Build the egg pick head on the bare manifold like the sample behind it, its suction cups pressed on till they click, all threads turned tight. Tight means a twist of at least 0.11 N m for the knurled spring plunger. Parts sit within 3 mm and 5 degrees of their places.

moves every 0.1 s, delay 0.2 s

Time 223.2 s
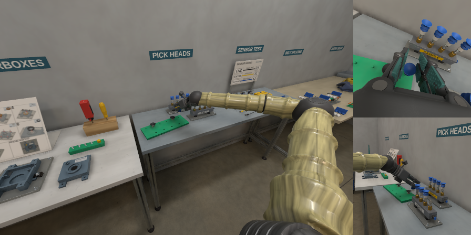C534 R508609461459560569586500551028e631564356

R539468512500503500500
R543472513500503500500
R545478514500503499500
R547481515500503499500
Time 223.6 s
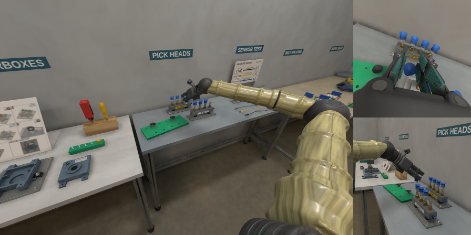C534 R522596465461560570588501548028e637564351

R549486516501504500500
R549491515501504500500
R550497515500503500500
R548502515500503500500
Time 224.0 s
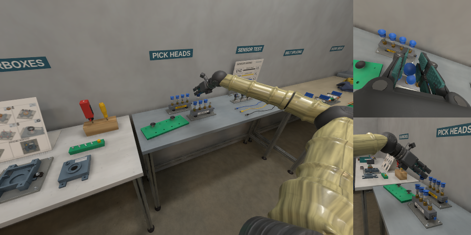C534 R546588473465560572590500543028e645568342

R540507513500503500500
R529510509500503499500
R517510505
R507508501
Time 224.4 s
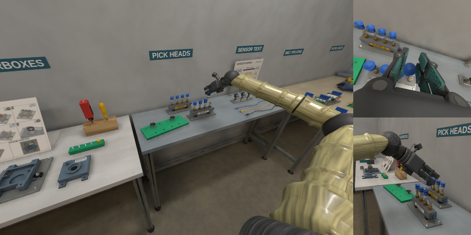C534 R562591478468560573592501540028e648571338

R500504499
R497500498
hold
hold
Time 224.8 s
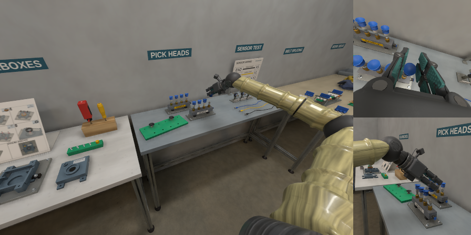C534 R564595478469561573592500539028e646572336

R495498497
hold
hold
hold
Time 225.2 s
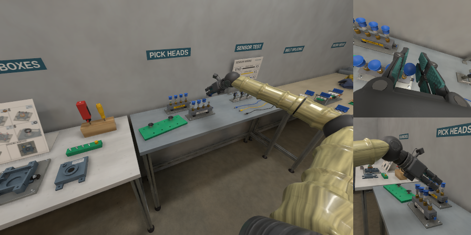C534 R562595477469561573592500539028e645572335

hold
hold
hold
hold
